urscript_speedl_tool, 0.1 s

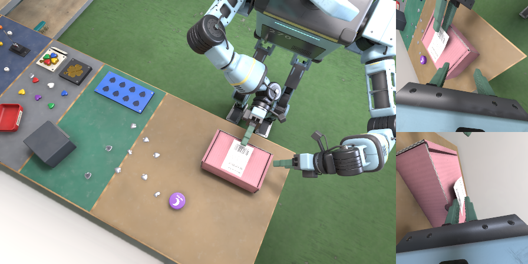R 206 905 347, -43 24 -87, -11 -97 -21, 14. L 330 892 265, -62 77 17, 78 61 10, 59. Base. Camera 1003, 4 92 39, 100 -5 0

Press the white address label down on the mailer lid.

speedl(in_tool([0.000, 0.000, 0.000, 0.00, 0.00, 0.00]), a=5) # right
rq_move(222) # right
speedl(in_tool([0.000, 0.000, 0.000, 0.00, 0.00, 0.00]), a=5) # left
rq_move(119) # left
set_base([0.000, 0.000, 0.00])
